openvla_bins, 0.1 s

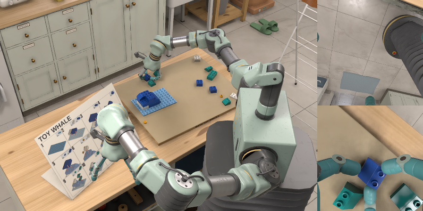R -65 -150 2115, -30 63 72, 71 -36 61, 34, tips 0 -23 133, 22 12 133, -23 13 133. L -134 211 1314, -1 73 68, 10 -68 73, 142, tips 0 82 147, 71 -41 147, -71 -41 147. Base. Camera 2253, 1 -73 -68

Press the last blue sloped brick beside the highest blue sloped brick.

128 128 127 127 127 129 55 128 129 128 131 129 128 125 130 127 128 128 128 128 128 128 255 128 128 128 128 128 128 128 128 128 128 128 128
